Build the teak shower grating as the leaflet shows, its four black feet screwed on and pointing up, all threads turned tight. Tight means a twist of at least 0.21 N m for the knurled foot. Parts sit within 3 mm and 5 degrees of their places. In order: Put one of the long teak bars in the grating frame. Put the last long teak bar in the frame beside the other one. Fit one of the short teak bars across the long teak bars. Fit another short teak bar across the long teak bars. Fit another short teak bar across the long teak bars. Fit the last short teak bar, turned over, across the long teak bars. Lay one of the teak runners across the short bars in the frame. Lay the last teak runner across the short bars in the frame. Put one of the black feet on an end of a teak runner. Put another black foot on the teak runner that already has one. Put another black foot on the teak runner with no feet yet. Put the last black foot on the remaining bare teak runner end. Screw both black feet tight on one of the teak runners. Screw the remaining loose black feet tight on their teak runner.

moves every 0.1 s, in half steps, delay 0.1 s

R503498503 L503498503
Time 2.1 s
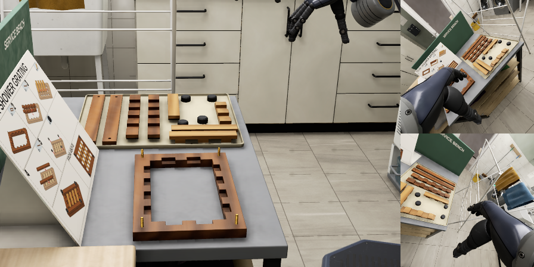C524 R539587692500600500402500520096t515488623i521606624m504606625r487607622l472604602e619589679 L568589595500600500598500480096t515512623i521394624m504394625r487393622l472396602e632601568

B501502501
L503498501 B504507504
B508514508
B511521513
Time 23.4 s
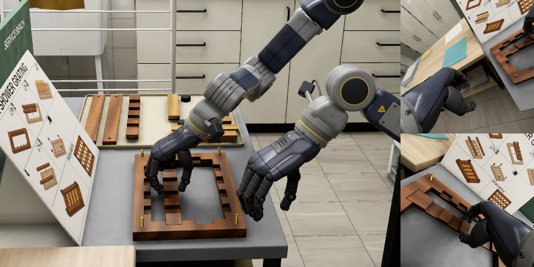C524 R487660543500600500401500490032t515522624i524569625m506570625r490542557l478541552e534624621 L533630475500600500597500524041t515481624i521425625m504425625r488425622l473422609e623620468

Rt500499500i500503500m500502500r500500502l500500502
Rr500499504l501498503
R501498502r500499504l501497503
R501492502r500500503l501498503
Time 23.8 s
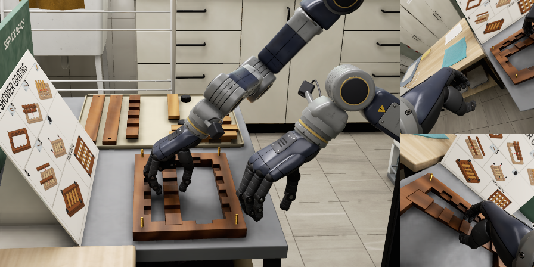C524 R487660543500600501401500490037t515521624i524572625m506572625r490542560l479540555e534624621 L533630475500600500597500524041t515481624i521425625m504425625r488425622l473422609e623620468

R501482502r500500502l500500502
R500468506r500500502l500500502e486488502
R499456513r500500502
R493450529r500500502l500500502
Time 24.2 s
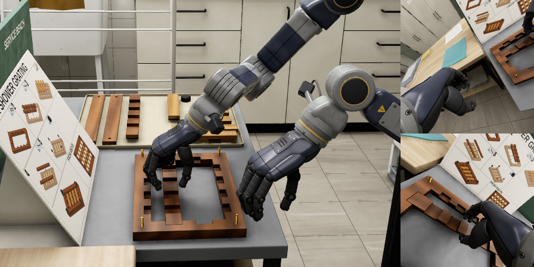C524 R486655544500600501401500490037t515521624i524573625m506573625r490541563l479538558e532623621 L533630475500600500597500524041t515481624i521425625m504425625r488425622l473422609e623620468

R486452545t500498500i500502500m500502500
R479468569r500499501
R474482592r500499501e518508562
R470492604e528512571
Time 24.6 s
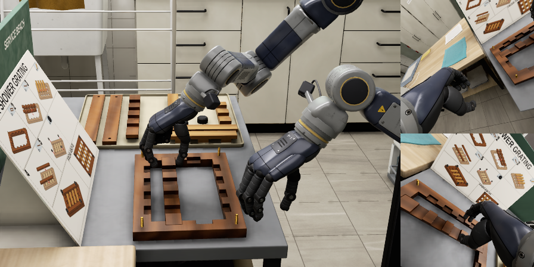C524 R483647556500600500401500490040t515519624i524574625m506574625r490541565l478539559e534623631 L533630475500600500597500524041t515481624i521425625m504425625r488425622l473422609e623620468

R470498608e535514568
R468500609e539512562
R468500609e539508555
R468500609500502500500e539506551
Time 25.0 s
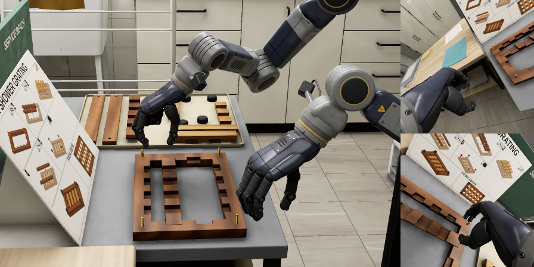C524 R475647579500600500401500489040t515519624i524575625m506575625r490540565l478539559e542626645 L533630475500600500597500524041t515481624i521425625m504425625r488425622l473422609e623620468

R468498609e535504546
R467498607e531500541
R467500607e527496538
R468500609e524492536
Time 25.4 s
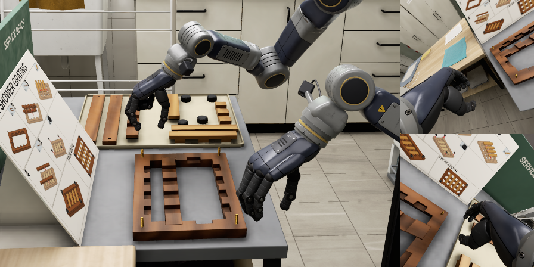C524 R468647603500600500400500490040t515519624i524575625m506575625r490540565l478539559e550626654 L533630475500600500597500524041t515481624i521425625m504425625r488425622l473422609e623620468

R468498609e519490535
R468498609e512486534
R467500607e509484531
R468500605501502502500e505482528
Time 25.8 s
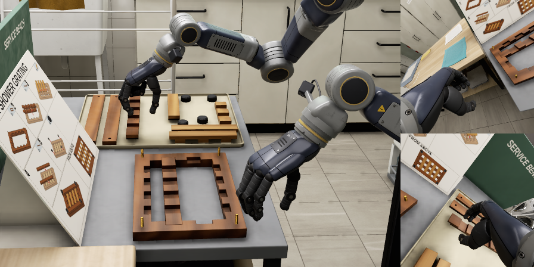C524 R461647627500600500400500490040t515519624i524575625m506575625r490540565l478539559e553623662 L533630475500600500597500524041t515481624i521425625m504425625r488425622l473422609e623620468

R473504594e501482523
R481514573
R487522551
R494522526
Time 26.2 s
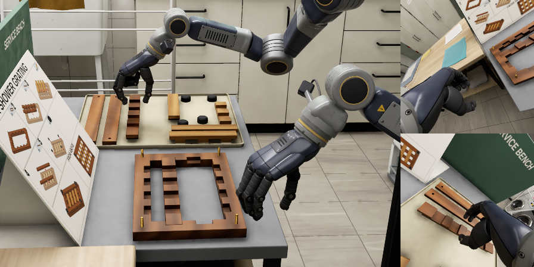C524 R455649645500600500400500491040t515519624i524575625m506575625r490540565l478539559e554621665 L533630475500600500597500524041t515481624i521425625m504425625r488425622l473422609e623620468

R498516510
R501508502
hold
hold
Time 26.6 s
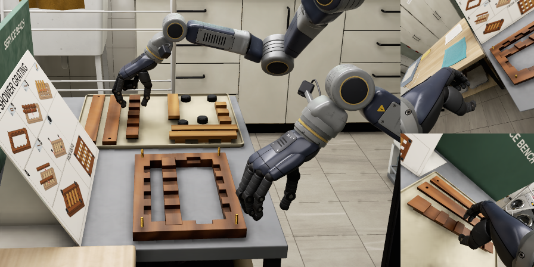C524 R454652648500600500400500491040t515519624i524575625m506575625r490540565l478539559e554621665 L533630475500600500597500524041t515481624i521425625m504425625r488425622l473422609e623620468

hold
hold
R503498497
hold
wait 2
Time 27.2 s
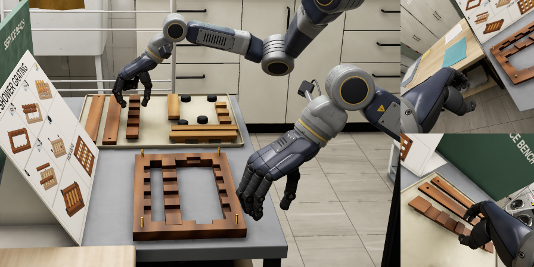C524 R454652647500600500400500491040t515519624i524575625m506575625r490540565l478539559e554621665 L533630475500600500597500524041t515481624i521425625m504425625r488425622l473422609e623620468

R502506499
R502512499
R501520497
R499524498
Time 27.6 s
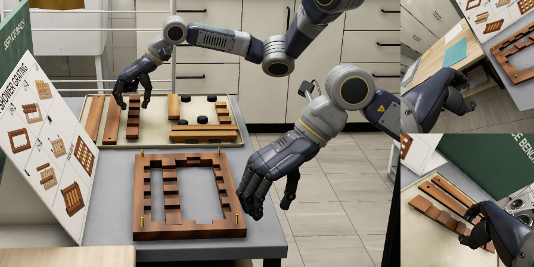C524 R454655647500600500400500491040t515519624i524575625m506575625r490540565l478539559e555622664 L533630475500600500597500524041t515481624i521425625m504425625r488425622l473422609e623620468

R499524498
R502520499
R502514499
R503508501
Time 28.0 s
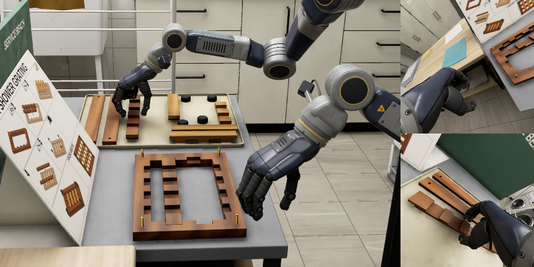C524 R454659647500600500400500491040t515519624i524575625m506575625r490540565l478539559e555624662 L533630475500600500597500524041t515481624i521425625m504425625r488425622l473422609e623620468

hold
R503500501
Rt500504500i500496500m500496500
Rt500505500i500495500m500495500
Ri500495500m500495500
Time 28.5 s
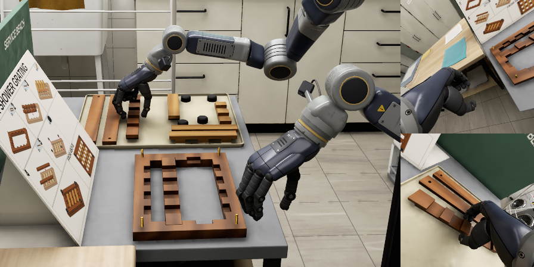C524 R454660647500600500400500491036t515521624i524572625m506572625r490540565l478539559e556624662 L533630475500600500597500524041t515481624i521425625m504425625r488425622l473422609e623620468

Rt500504500i500495500m500495500
Rt500503500i500495500m500495500
Rt500499500i500499500m500499500
Rt501504499i500499499m500499499
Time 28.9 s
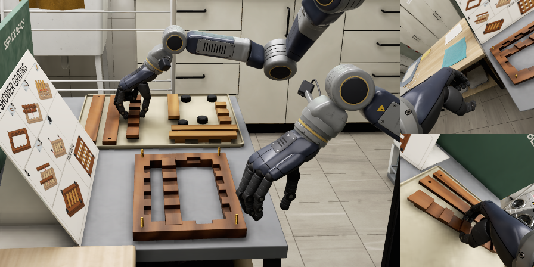C524 R454660647500600500400500491030t515522624i524568626m506568626r490540565l478539559e556624662 L533630475500600500597500524041t515481624i521425625m504425625r488425622l473422609e623620468

Rt501508498i499498499m500498498r500500497l501501498
R502498499
R502492499i499497500m500496499r500500497l501501497
R502482499i500496499r500500497
R503466501t500506499i500496499l500500498
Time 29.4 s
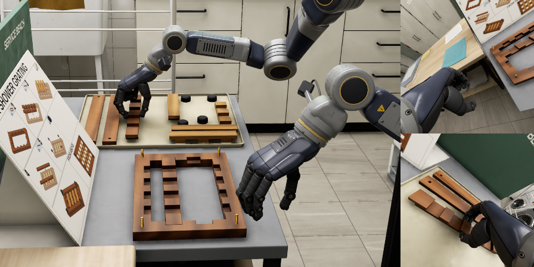C524 R454659647500600500400500491028t515525624i523568625m506568625r490541562l479540556e555623663 L533630475500600500597500524041t515481624i521425625m504425625r488425622l473422609e623620468

R502454499r500500497l500500498e487482516
R500448500
R503454501499500498500m500497499r500501498l500501498
R503472501
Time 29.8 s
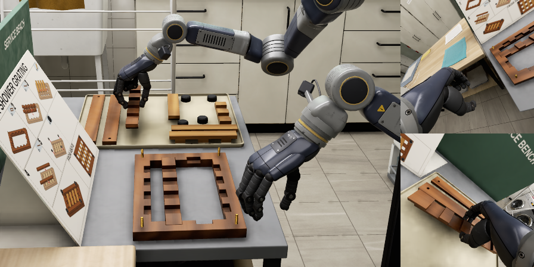C524 R454650647500600500400500491028t515524624i524568625m506568625r490540559l479540554e553620666 L533630475500600500597500524041t515481624i521425625m504425625r488425622l473422609e623620468

R502490499
Rr499501499l500501499
hold
R504498498
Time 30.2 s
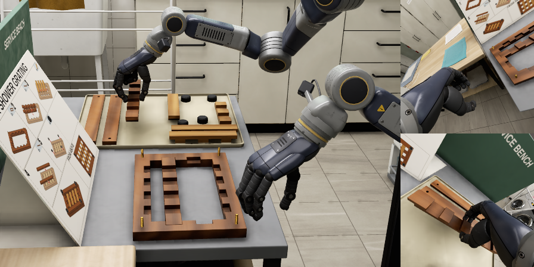C524 R454648647500600500400500491028t515524624i524568625m506568625r490542558l478541553e552619666 L533630475500600500597500524041t515481624i521425625m504425625r488425622l473422609e623620468

R511498485
R519498464
R533498434
R544498408
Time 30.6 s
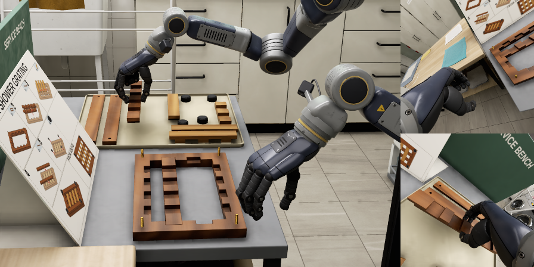C524 R457648641500600500400500491028t515524624i524568625m506568625r490542558l478542552e554622663 L533630475500600500597500524041t515481624i521425625m504425625r488425622l473422609e623620468

R549498395e510524472
R552498391e505520472
R554498390500498500500e500520470
R553498393e495518467
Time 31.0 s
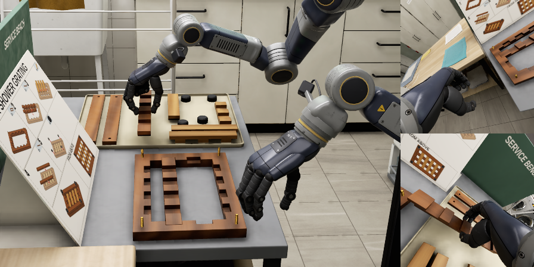C524 R467648618500600500400500491028t515524624i524568625m506568625r490542558l478542552e555627657 L533630475500600500597500524041t515481624i521425625m504425625r488425622l473422609e623620468

R553500393e489514463
R552500391500500500500e482510462
R554500390e475506461
R553498393e468502459
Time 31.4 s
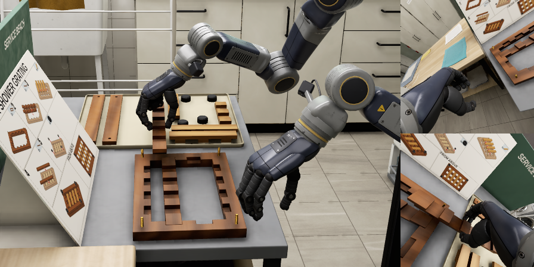C524 R478648594500600500400500490028t515524624i524568625m506568625r490542558l478542552e552630648 L533630475500600500597500524041t515481624i521425625m504425625r488425622l473422609e623620468

R553498393500498500500e463498453
R553498393e458494448
R553498393e455490441
R551500394e457488434
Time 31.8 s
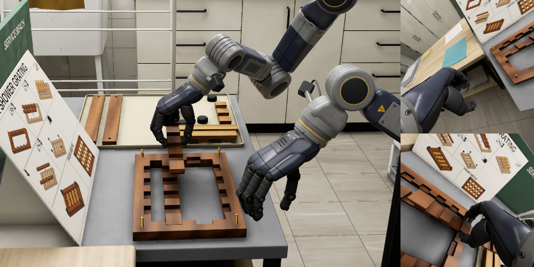C524 R489648570499600501401500490028t515524624i524568625m506568625r490542558l478542552e543629637 L533630475500600500597500524041t515481624i521425625m504425625r488425622l473422609e623620468

R549502399e462486431
R546506409e470486434
R535518433
R523528458
